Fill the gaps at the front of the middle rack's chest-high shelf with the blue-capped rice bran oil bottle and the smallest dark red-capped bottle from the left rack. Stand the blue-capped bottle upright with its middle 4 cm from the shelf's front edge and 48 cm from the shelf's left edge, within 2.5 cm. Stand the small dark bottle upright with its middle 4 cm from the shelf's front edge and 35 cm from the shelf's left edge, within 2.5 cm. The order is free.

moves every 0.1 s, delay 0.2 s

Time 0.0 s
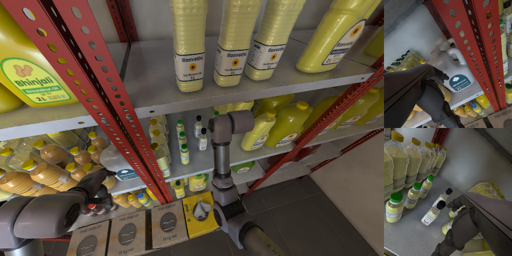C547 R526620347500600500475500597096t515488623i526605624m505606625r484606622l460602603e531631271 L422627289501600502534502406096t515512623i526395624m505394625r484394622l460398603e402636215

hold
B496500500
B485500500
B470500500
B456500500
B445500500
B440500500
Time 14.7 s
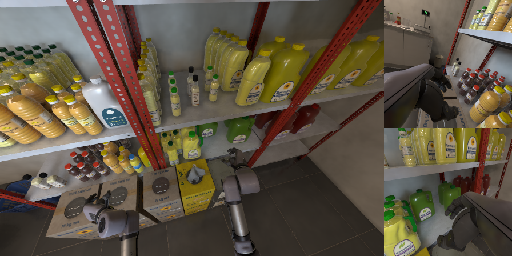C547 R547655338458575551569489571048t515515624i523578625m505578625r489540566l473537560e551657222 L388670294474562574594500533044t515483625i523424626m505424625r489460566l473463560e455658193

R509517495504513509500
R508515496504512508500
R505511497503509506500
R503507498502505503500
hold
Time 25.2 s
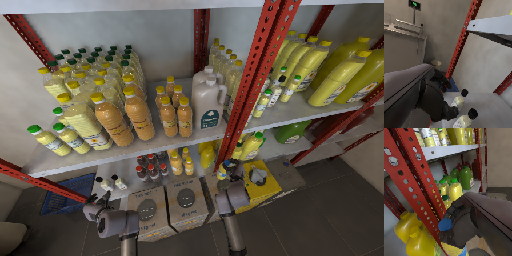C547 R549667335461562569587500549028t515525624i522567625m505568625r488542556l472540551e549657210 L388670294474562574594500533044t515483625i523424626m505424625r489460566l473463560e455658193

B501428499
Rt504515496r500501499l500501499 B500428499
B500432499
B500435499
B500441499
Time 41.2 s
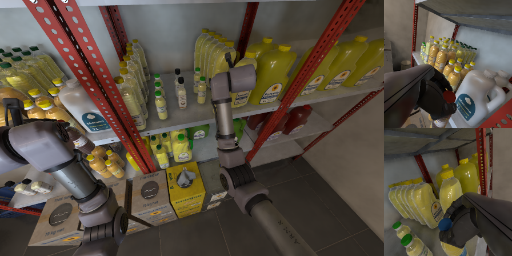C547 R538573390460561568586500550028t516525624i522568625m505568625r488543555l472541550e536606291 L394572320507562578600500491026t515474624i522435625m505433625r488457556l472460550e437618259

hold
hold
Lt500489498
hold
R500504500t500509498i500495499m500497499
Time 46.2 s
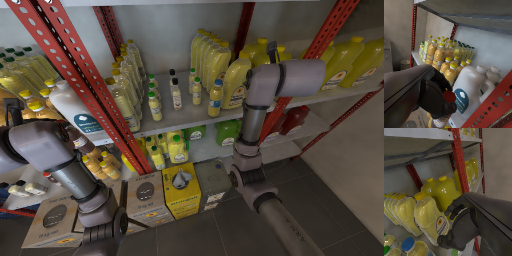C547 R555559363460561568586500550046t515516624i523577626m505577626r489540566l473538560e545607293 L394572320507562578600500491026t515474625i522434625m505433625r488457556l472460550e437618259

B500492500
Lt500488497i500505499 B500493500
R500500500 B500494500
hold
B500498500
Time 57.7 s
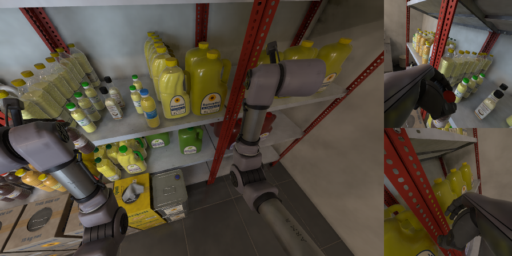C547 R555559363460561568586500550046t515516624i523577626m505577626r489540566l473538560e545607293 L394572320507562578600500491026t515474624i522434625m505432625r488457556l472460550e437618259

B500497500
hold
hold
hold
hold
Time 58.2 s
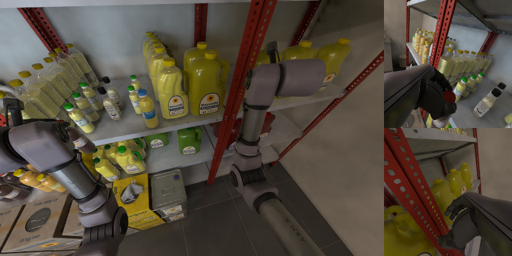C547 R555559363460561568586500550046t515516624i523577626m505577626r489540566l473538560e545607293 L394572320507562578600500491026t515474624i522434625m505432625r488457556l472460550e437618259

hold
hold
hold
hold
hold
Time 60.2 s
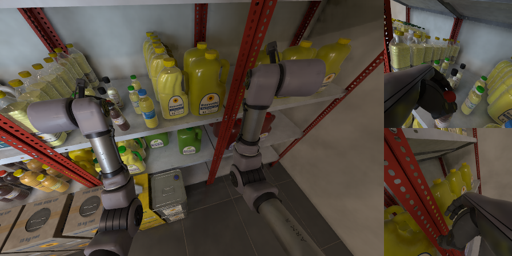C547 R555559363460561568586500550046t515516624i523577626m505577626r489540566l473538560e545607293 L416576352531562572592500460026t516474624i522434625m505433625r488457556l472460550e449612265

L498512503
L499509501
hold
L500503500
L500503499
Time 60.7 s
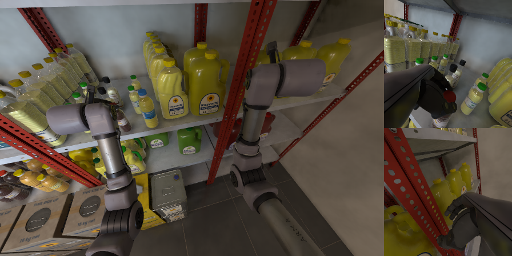C547 R555559363460561568586500550046t515516624i523577626m505577626r489540566l473538560e545607293 L415583357532562572591500460026t516474625i522434626m505433625r488457556l472460550e449614263

hold
Lt500492498i500504499m500504499
Lt500497500i500501500m500501500
Lt500501500i500499500m500499500
hold
Lt500501500i500499500m500499500
L500502500i500499500m500499500
Lt500503500i500497500m500497500
Lt499506500i501493500m500494500r500501503l500501503
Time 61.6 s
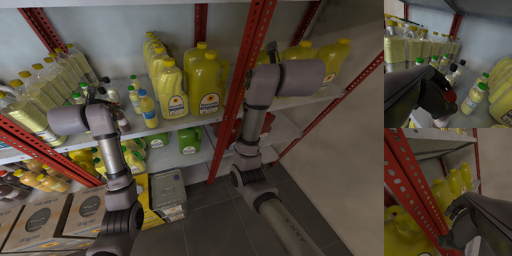C547 R555559363460561568586500550046t515516624i523577626m505577626r489540566l473538560e545607293 L415584357532562572591500460029t516476625i522433626m505431625r488457556l472460550e449615263

Lt499507499i501491499m500491500r500503506l500501504
Lm500494500r500503507l500501504
Lm500498500r500501506l500501505
Li500499500r500500504l500501504
L499499498l500501504
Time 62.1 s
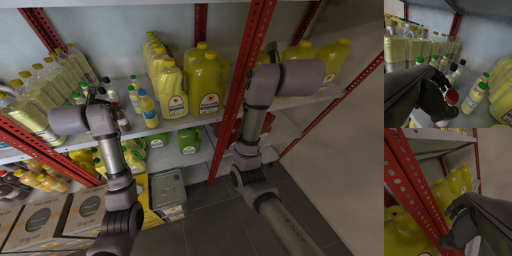C547 R555559363460561568586500550046t515516624i523577626m505577626r489540566l473538560e545607293 L415584357532562572591500460044t515482625i523424625m505423625r489459560l473461554e449615263

L497493491
L494486481r500500501
L492480469
L493478461
L497478455
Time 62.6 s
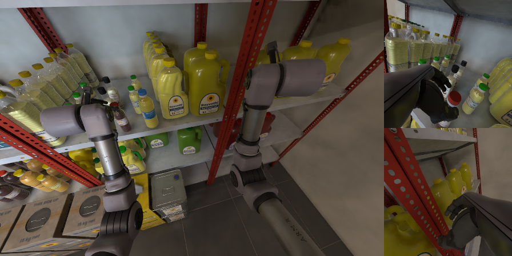C547 R555559363460561568586500550046t515516624i523577626m505577626r489540566l473538560e545607293 L414581353532562572592500460046t515484624i523422625m505423625r489460565l473462560e448615263

L501480452
L503484456
L503488464
L502493479
hold
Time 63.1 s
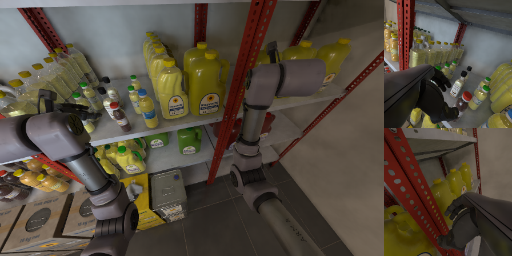C547 R555559363460561568586500550046t515516624i523577626m505577626r489540566l473538560e545607293 L413570331531561572592500460046t515484624i523422625m505423625r489460566l473462560e445616262

hold
hold
hold
hold
hold
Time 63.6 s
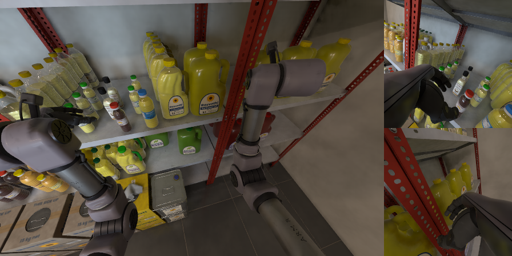C547 R555559363460561568586500550046t515516624i523577626m505577626r489540566l473538560e545607293 L414569325532562572591500460046t515484624i523422625m505423625r489460566l473462560e444615262

hold
hold
hold
hold
hold
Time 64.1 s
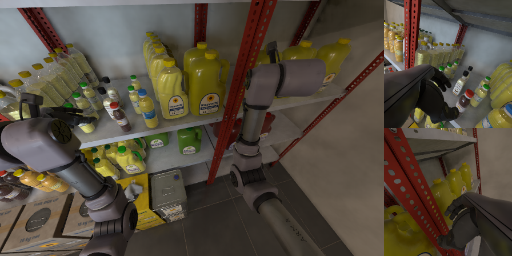C547 R555559363460561568586500550046t515516624i523577626m505577626r489540566l473538560e545607293 L414569325532562572591500460046t515484624i523422625m505423625r489460566l473462560e444615262

hold
hold
hold
hold
hold
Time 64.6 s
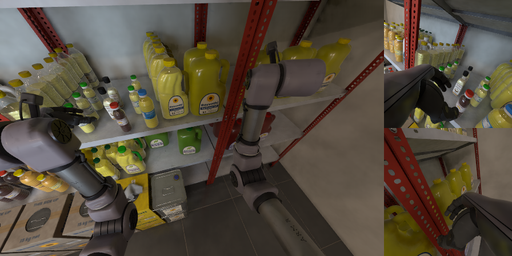C547 R555559363460561568586500550046t515516624i523577626m505577626r489540566l473538560e545607293 L414569325532562572591500460046t515484624i523422625m505423625r489460566l473462560e444615262

done
